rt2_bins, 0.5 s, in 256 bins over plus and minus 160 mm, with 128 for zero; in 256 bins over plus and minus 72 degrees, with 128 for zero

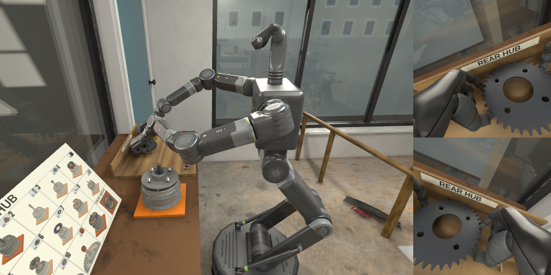R 665 -166 41, -2 27 -96, 100 5 -1, 23, tips 14 20 124, 19 81 126, 6 35 72, -9 33 68, -20 34 61. L 644 -16 37, 6 -27 -96, -96 -27 2, 24, tips 13 -20 124, 21 -81 126, 6 -36 72, -9 -33 68, -20 -34 62. Base. Camera 185 981 617, 10 -90 -43, -99 -11 0

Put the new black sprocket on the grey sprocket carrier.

0 124 128 152 128 128 124 232 128 128 128 128 128 128 128 128 128 128 128 128 128 128 128 129 128 152 128 128 124 231 128 128 128 128 128 128 128 128 128 128 128 128 128 128 128 128 128 128
